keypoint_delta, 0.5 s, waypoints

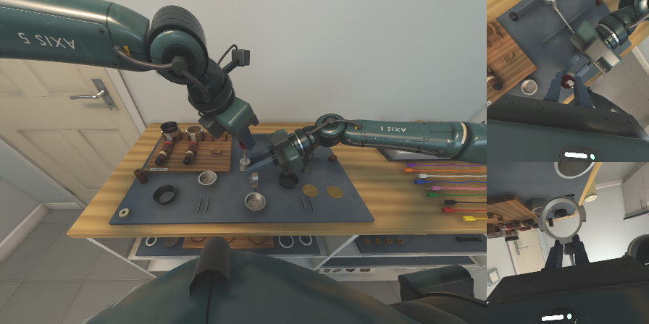R 15 304 296, -89 43 -14, 15 0 -99, 20. L 4 219 294, 37 87 31, 64 0 -76, 23. Base. Camera 456, 0 70 72, 100 0 0

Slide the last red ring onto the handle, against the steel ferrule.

R500500500503499480497499520 L501545501511501487490501511 B500500500
